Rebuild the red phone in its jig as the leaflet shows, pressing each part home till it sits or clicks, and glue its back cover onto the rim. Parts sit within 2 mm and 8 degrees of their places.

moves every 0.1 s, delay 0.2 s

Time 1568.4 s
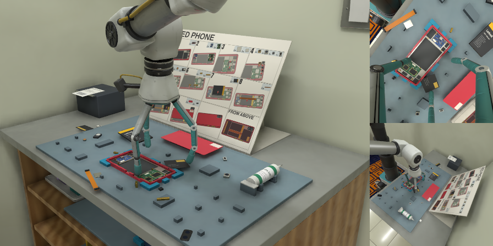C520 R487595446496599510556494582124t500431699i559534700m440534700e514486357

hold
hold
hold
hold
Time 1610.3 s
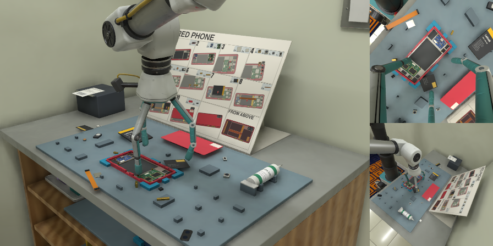C520 R487594446497599512552491585124t500431700i559534700m441534699e515485357

R496509501500495500500t500501500
hold
hold
R499502498502502498500
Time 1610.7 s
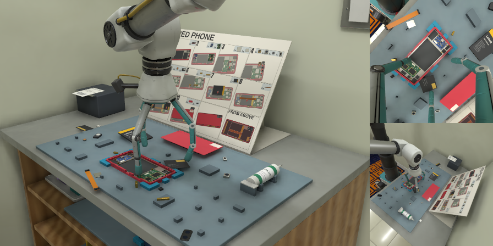C520 R487595446496599510549493587124t500431699i559534700m441534699e515486358

R500497497502504498500
R500496497502505498500
hold
R499498499
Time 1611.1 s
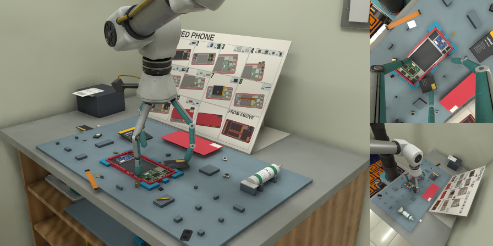C520 R486595446496599510549494587124t500432699i559534700m441534699e515486358

R499500500501500499500
R499504500
R499509500500499500500
R497510501500497501500
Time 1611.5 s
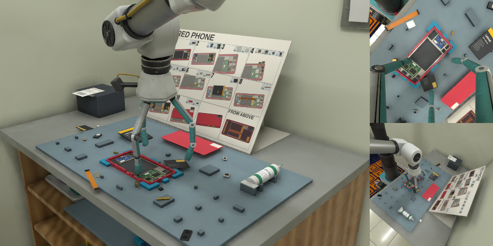C520 R487594446497599511552492585124t500432700i559534700m441534699e515486357

R497509501500495501500
R497508501
R497507500501498499500
R499502498502502498500t500500501
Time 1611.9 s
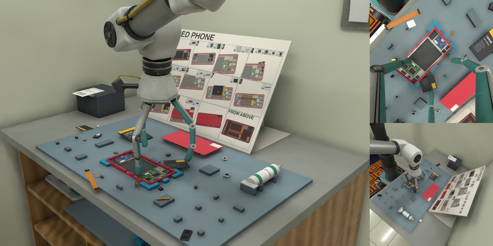C520 R487595446496599510549493587124t500432699i559534700m441534699e515486358

R500497497502505497500
R500496497
hold
hold
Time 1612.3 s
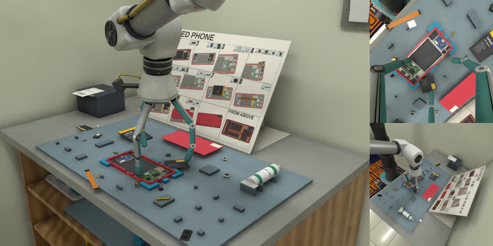C520 R487595446496599510549494587124t500432700i559534700m441534699e514486358

hold
R498504500
R498509500500500501500
R497510501500498501500
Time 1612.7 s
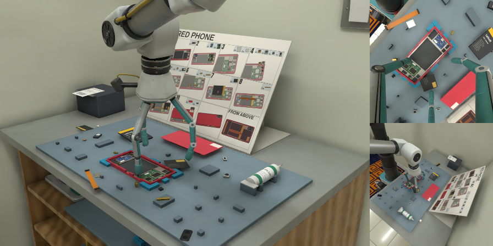C520 R487594446498599511551492585124t500431700i559534700m441534699e515486357

R496509501500495501500
hold
R497507500t500501500
R499502498502502498500
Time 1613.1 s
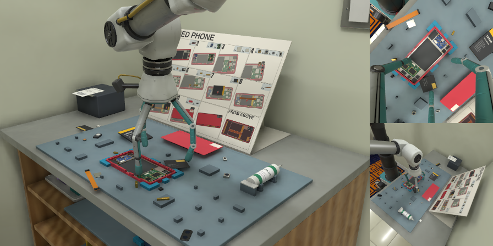C520 R487595446496599510550493587124t500431699i559534700m441534699e514486358

R500497497502505497500e501498496
R500496497
R499496498502503498500
hold
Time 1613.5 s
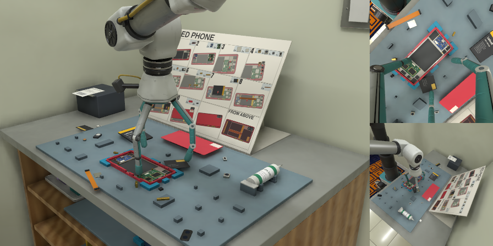C520 R487595446496599510549494587124t500432699i559534700m441534699e514486358

R498500500
R499505500
R499509500500499501500
R498510500500497501500
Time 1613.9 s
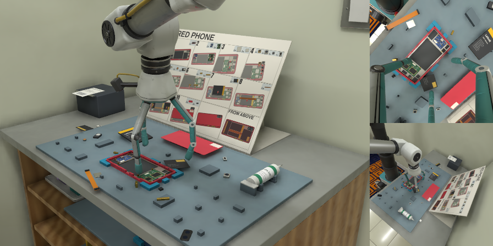C520 R487594446498599511551491585123t500432699i559534700m441534699e515485357

R496509501500495501500
Rt500499501
hold
hold
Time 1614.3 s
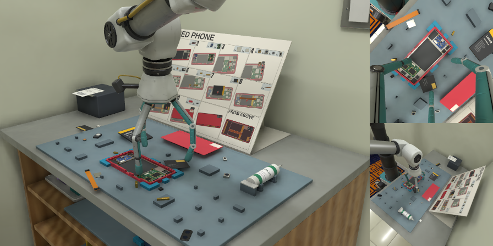C520 R487595446496599510549493587123t500432699i559534700m441534699e515486358

hold
R499501497502503498500
R500497497503505497500
R500496497
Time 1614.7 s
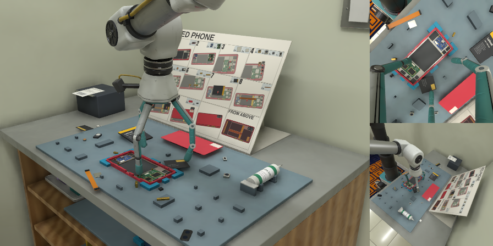C520 R486595447495599509547495588123t500432699i559534700m441534699e515485359

hold
hold
hold
R499504500500500500500
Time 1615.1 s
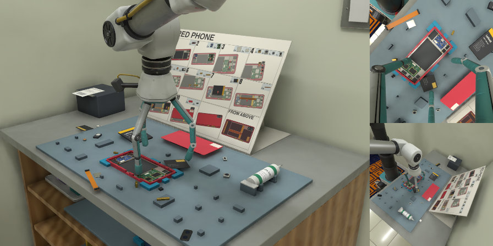C520 R487594446497599511551492586124t500431700i559534700m441534699e515486357

R498508500
R497510501499498501500
R496509501500496500500
R496509501500496500500
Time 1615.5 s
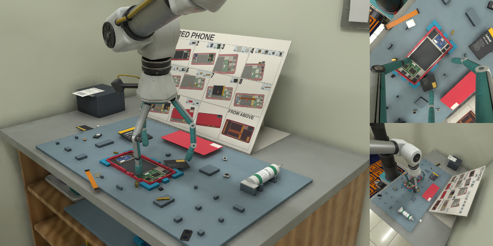C520 R487595446497599512551492586124t500431700i559534700m441534699e515486357

R497507500t500501500
R498502498502502498500
R500497497503505498500
R500495497
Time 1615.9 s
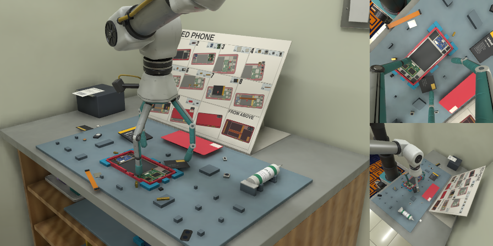C520 R486595447495599509548494588124t500431699i559534700m441534699e514486359

hold
hold
R498501500
R498505500
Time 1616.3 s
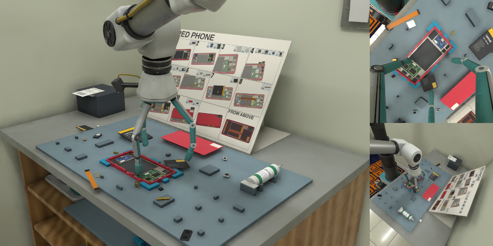C520 R487594446497599511551492586124t500432699i559534700m441534699e515486357

R498509500
R498509501499497500500
R497509501499495500500
R497508501t500500501
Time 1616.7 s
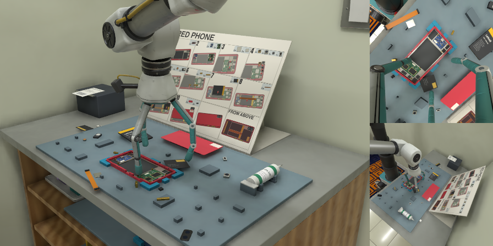C520 R487595446497599512551492585124t500432699i559534700m441534699e514486357

R498507500501498499500
R499501498502502498500e501497498
R500497497503504498500
R500496497503505498500
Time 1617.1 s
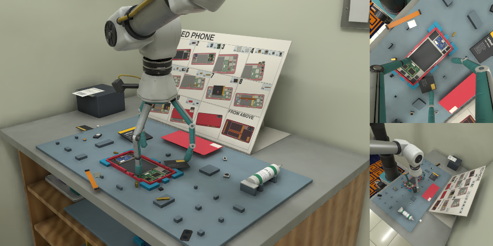C520 R486595447495599509548494588124t500431699i559534700m441534699e514486359

hold
hold
hold
R499505500
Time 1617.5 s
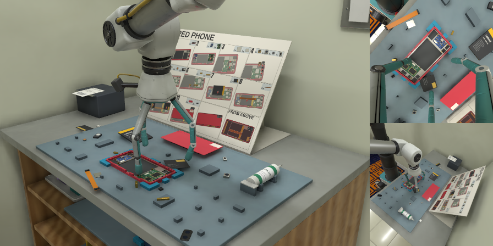C520 R487594446497599511551492585124t500432700i559534700m441534699e515485357

R499509500500499500500
R497510500499497501500
R496509501499495500500
hold
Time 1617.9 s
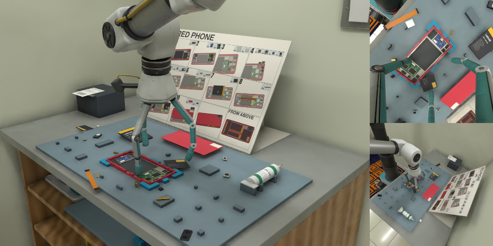C520 R487595446497599512551491585124t500432700i559534700m441534699e515485357

hold
R499502498502502498500
R500497497503504498500
R500496497503504498500
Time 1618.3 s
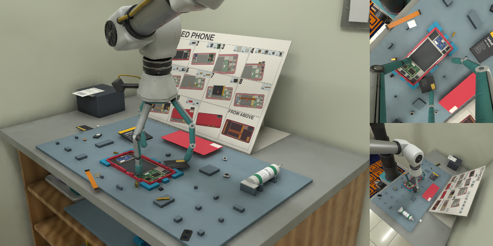C520 R486595447495599509548494588124t500432699i559534700m441534699e515485360

hold
hold
R499500499
R499505500500501500500
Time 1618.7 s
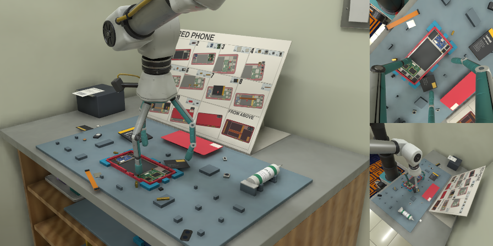C520 R487594446497599511551492586124t500432700i559534700m441534699e515485357

R499509500500500500500
R497509501500498501500
R496509501500495500500
hold
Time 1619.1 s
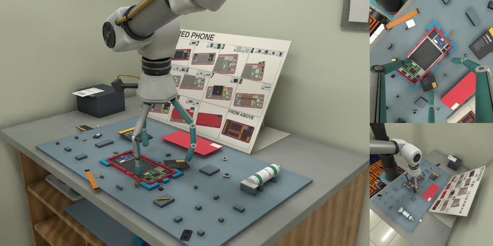C520 R487595446497599511551492585124t500431700i559534700m441534699e515486357

R497507500
R499502498502502498500
R500497497503505498500
R500496497
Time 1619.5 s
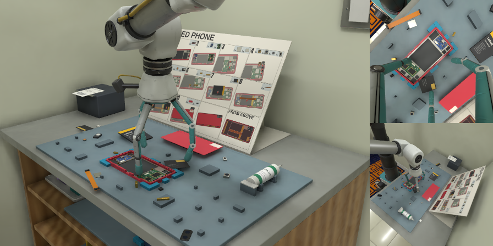C520 R486595447495599509548494588124t500431699i559534700m441534699e515485359

hold
hold
hold
R499504500500500500500
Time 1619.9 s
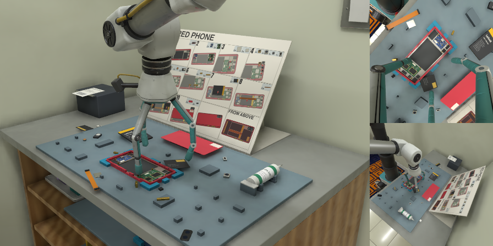C520 R487594446497599511551492586124t500432700i559534700m441534699e515486357

R498509500
R497510501499498500500
R496509501500495500500
hold
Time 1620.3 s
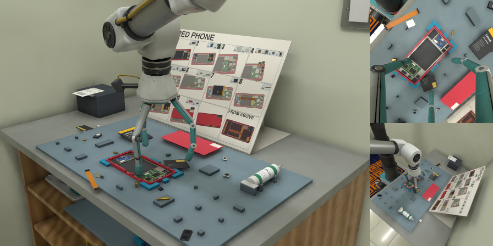C520 R487595446497599512551492585124t500432700i559534700m441534699e514486357

R497508500
hold
hold
R499502498502503498500
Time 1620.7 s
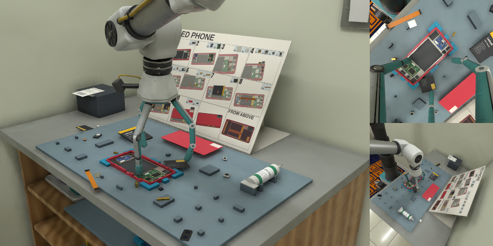C520 R486595447495599510547494588124t500431699i559534700m441534699e514486359

R500497497502505498500
R500496497503505498500
hold
hold
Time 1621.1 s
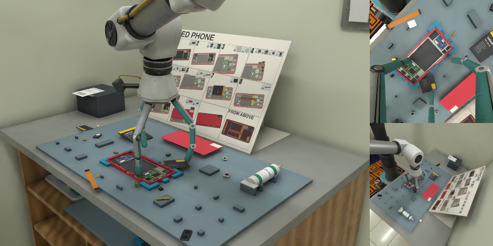C520 R487595446496599509549494587124t500432700i559534700m441534699e514486358

hold
R499504500
R498509500500499500500
R497510501499497500500
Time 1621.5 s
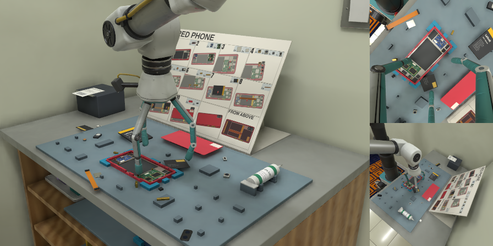C520 R487594446497599512551492585124t500432700i559534700m441534699e515486356

R496509501499495500500
hold
hold
R499502498502502498500e500500499
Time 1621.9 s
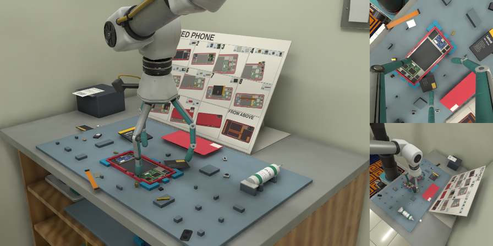C520 R487595446496599510549493587124t500432699i559534700m441534699e514486358

R500497497503505498500
R500496497
hold
hold
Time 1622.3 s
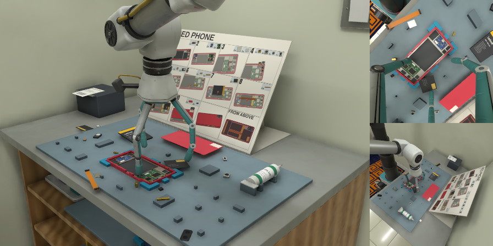C520 R487595446496599509549494587124t500432700i559534700m441534699e515486359

hold
R499505500500500500500
R499509500
R497510501499498500500
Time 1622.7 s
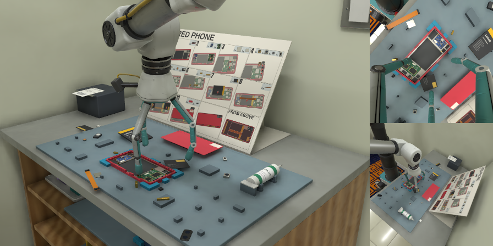C520 R487594446497599512551491585124t500432700i559534700m441534699e515485357

R496509501500495500500
hold
R497507500
R499502498502502498500
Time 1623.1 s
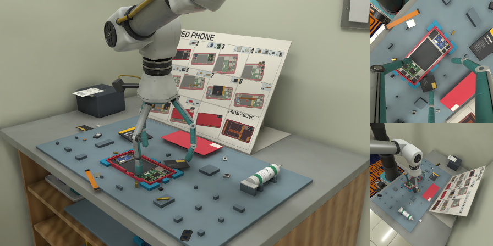C520 R487595446496599510550493587124t500431699i559534700m441534699e514486358

R500497497502505498500
R500496497
hold
hold
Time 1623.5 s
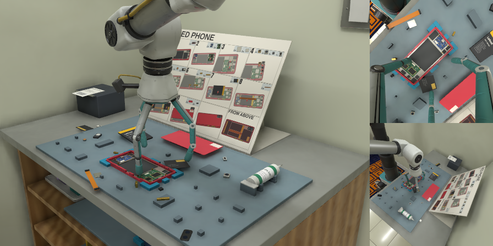C520 R487595446496599510549494587124t500432700i559534700m441534699e514486358

hold
R499505500
R499509500
R497510501500498500500
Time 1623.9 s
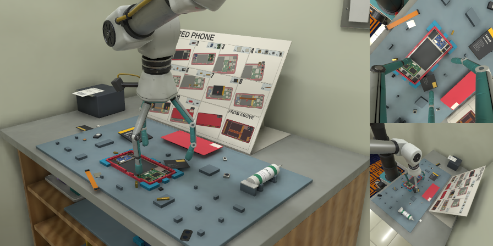C520 R487594446497599511551492585124t500432700i559534700m441534699e515486357

R496509501500496500500
R496509501500496500500
R497507500
R499502498502501498500
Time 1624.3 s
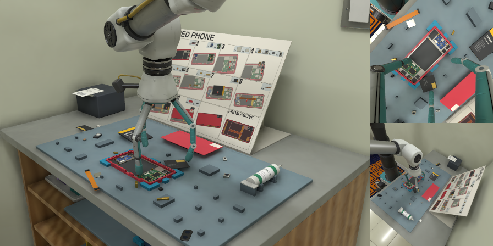C520 R487595446496599510550493587124t500431699i559534700m441534699e514486358

R500497497503504498500
R500496497503505498500
hold
hold
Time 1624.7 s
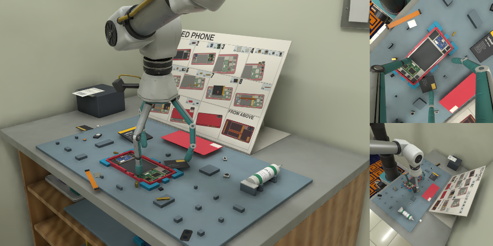C520 R487595446496599509549494587124t500432700i559534700m441534699e514486358

R498500500501500499500
R498504500e500499505
R498508500500499500500
R498509501499497500500
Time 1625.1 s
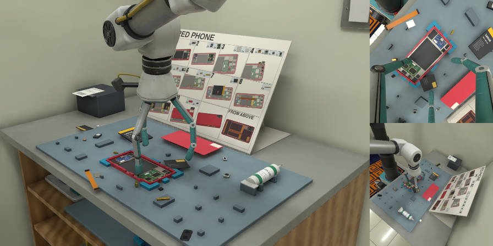C520 R487594446497599511552492585124t500432700i559534700m441534699e514486357

R497509501500496500500
R497509500500496500500
R497507499
R499502498502501499500
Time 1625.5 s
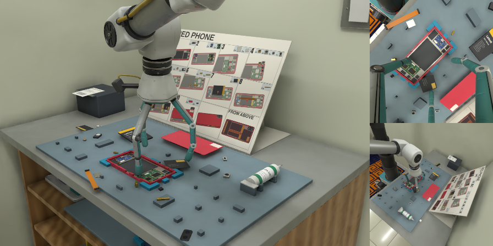C520 R487595447496599510549493587124t500431699i559534700m441534699e515485359

R500497497502504498500
R500496497503505498500
R499497497502503498500t500501500
hold
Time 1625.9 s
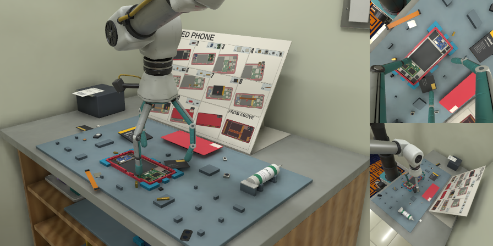C520 R487595446496599510549494587124t500431700i559534700m441534699e515485359

hold
R499505500t500499500
R499509500
R497510501500497501500
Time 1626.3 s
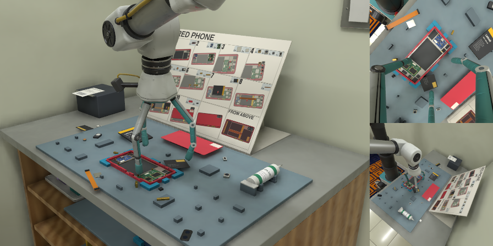C520 R487594446497599511551492585123t500432700i559534700m441534699e515485357

R496509501500495500500
hold
R497508500
hold
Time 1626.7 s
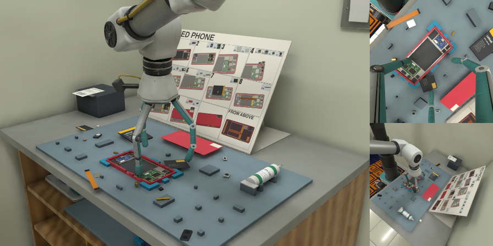C520 R487595446496599510549493587124t500431699i559534700m441534699e515486358

R498507499502500499500
Rt500501501
hold
hold
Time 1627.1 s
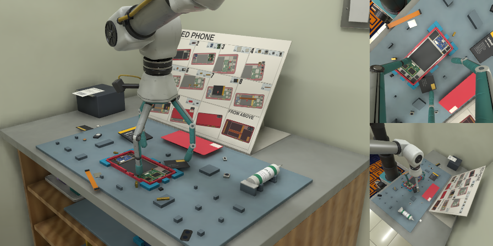C520 R487595447495599509547494588124t500431699i559534700m441534699e514486359

R499505498503503497500
R500504497503505497500
R499504497503505497500
hold
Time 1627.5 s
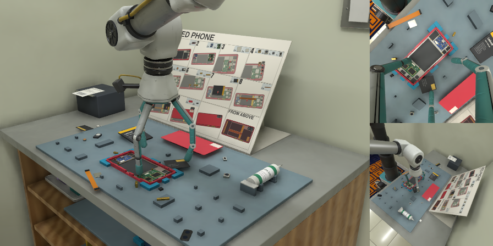C520 R487595447495599509548494588124t500431699i559534700m441534699e514486359

hold
R498505499
hold
hold
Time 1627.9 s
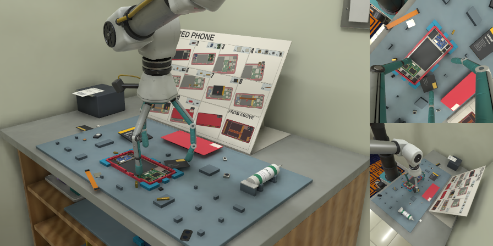C520 R487595446497599510551493586124t500432699i559534700m441534699e514486358

hold
hold
hold
Rt500500501
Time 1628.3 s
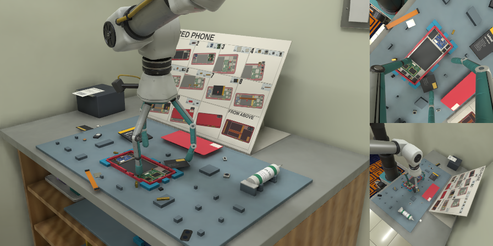C520 R487595446497599510551493586124t500432699i559534700m441534699e514486358

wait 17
Rt500500499
Rt500500499
Rt500500501
Rt500500501
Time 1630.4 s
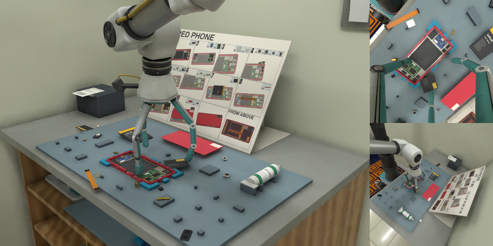C520 R487595446497599510551493586124t500432699i559534700m441534699e514486358

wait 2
R498501499
R498498499t500500501
R498497499
hold
R499499500501500500500
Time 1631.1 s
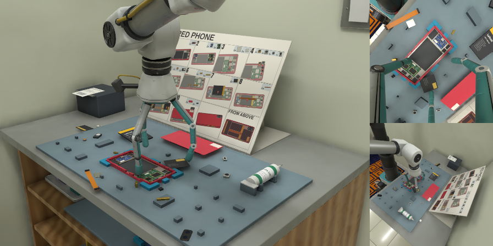C520 R487595446497599510551493586123t500432700i559534700m441534699e514486358

hold
R499504500t500500499
R499508500
R497510500500498500500
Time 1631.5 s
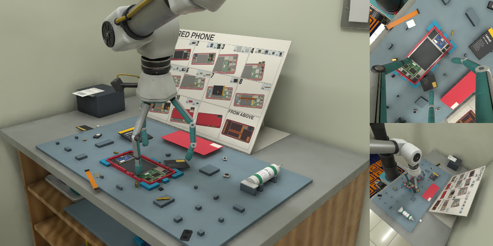C520 R487594446497599511551491585124t500432700i559534700m441534699e514486357

R496509501500496500500
R496508501500496500500t500500501
R497508500
hold
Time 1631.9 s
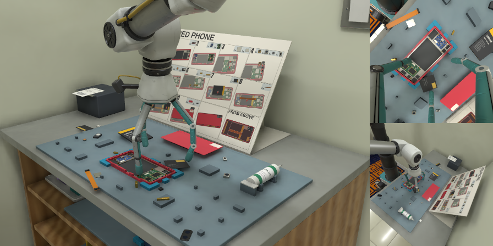C520 R487595446496599511550493586124t500432699i559534700m441534699e514486358

hold
Rt500500502
hold
hold
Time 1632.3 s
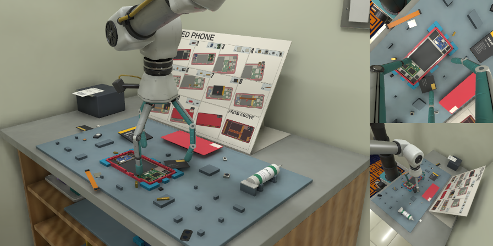C520 R487595447495599509548494588124t500432699i559534700m441534699e514486359

hold
hold
hold
hold
hold
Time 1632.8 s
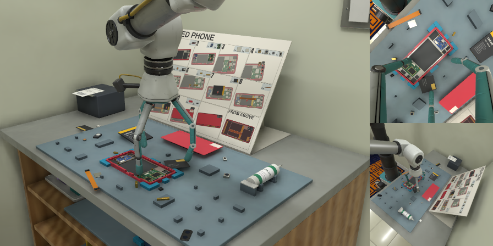C520 R487595447495599509548495588124t500432700i559534700m441534699e514486359

Rt500501500
hold
hold
hold
